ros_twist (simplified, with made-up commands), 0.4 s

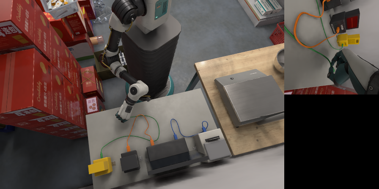R 290 -488 894, -40 -46 -79, 75 -66 0, 0, tips 17 36 107, 20 54 108, 7 44 66, -10 42 59, -21 41 54. Base. Camera 578 -508 1844, -31 21 -93, 62 79 -3

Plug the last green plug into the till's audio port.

twist: {linear: {x: -0.005, y: 0.062, z: 0.018}, angular: {x: 0.06, y: 0.07, z: 0.33}}
gripper: {position: 0.000}
thumb: {thumb_x: 0.000, thumb_y: 0.000, thumb_z: 0.000}
index: {index_x: 0.000, index_y: 0.000, index_z: 0.000}
middle: {middle_x: 0.000, middle_y: 0.000, middle_z: 0.000}
ring: {ring_x: 0.000, ring_y: 0.000, ring_z: 0.000}
little: {little_x: 0.000, little_y: 0.000, little_z: 0.000}
cmd_vel: {linear: {x: 0.000, y: 0.000}, angular: {z: 0.000}}
